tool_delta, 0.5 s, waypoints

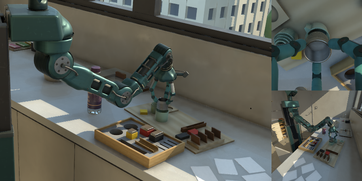R 171 682 1750, 0 100 0, -42 0 -91, 46, tips 0 -30 152, 27 16 152, -28 16 153. Base. Camera 1663, 2 35 94, 100 -7 0

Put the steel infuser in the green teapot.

R501501514500500500485t500511496i487492495m514492495
